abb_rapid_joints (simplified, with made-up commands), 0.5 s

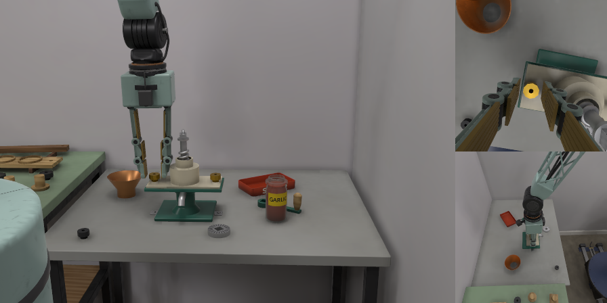R joints 53 52 102 -1 26 170, 501 -630 125, 0 -1 -100, -67 -74 1, 39. Torso joints 150. Base. Camera -550 45 512, 72 -64 -27, -66 -75 -1
MoveAbsJ [53.1,51.8,102.1,-0.7,25.9,170.0], v10, fine, tool0;
g_MoveTo 39.4;
Set_torso [149.8];
Set_base [0.0,0.0,0.0];

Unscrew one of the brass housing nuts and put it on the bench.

MoveAbsJ [53.1,51.9,102.4,-1.0,25.4,170.5], v10, fine, tool0;
g_MoveTo 0.9;
Set_base [-0.1,-0.1,0.0];
